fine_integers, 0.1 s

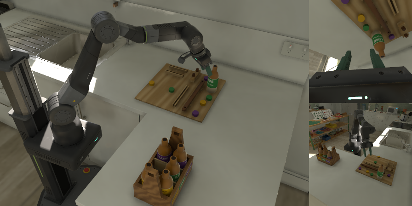R 616 429 1138, 31 32 -90, -72 69 0, 48. Camera 827 -724 1924, -29 70 -65, 92 39 0
61640,42942,113814,-10641,24890,2434,4811

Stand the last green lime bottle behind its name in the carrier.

62155,48115,113366,-10306,24574,2597,4811
